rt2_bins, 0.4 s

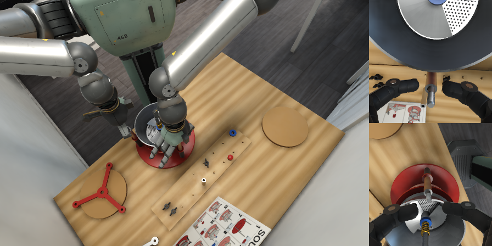R 382 -157 218, -5 -1 -100, -100 -1 5, 29, tips 0 -24 129, 23 99 133, 0 22 131, -23 100 132. L 499 -10 167, 2 -4 -100, -36 93 -4, 28, tips 0 24 128, 23 -100 131, 0 -22 130, -23 -97 134. Base. Camera 766 -39 873, -42 10 -90, 37 93 -7

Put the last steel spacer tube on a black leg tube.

0 128 128 128 128 128 128 197 128 128 128 128 128 128 128 128 128 128 128 128 135 130 155 128 128 115 197 128 128 128 128 127 127 128 128 128 128 128 128 128 128 128
